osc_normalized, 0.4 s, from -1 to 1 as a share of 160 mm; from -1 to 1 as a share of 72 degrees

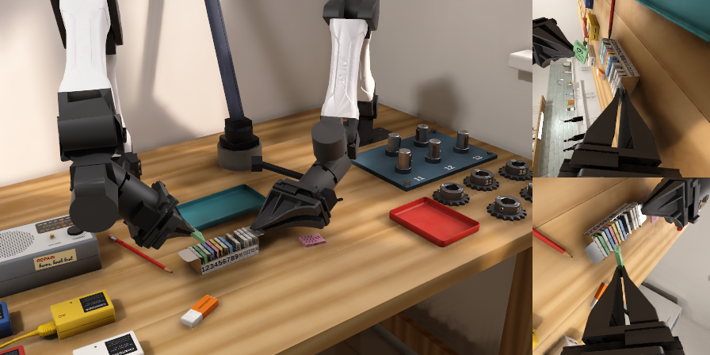R 335 -288 886, 22 66 -72, 11 72 69, 5. L 312 -148 831, 26 -88 -39, -9 39 -92, 6. Camera 1063 -596 1347, -76 48 -44, 54 84 -3

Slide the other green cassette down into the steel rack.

[-0.049, 0.285, 0.007, -0.337, 0.003, 0.067, 1.00, 0.000, 0.000, 0.000, 0.000, 0.000, 0.000, 0.93]
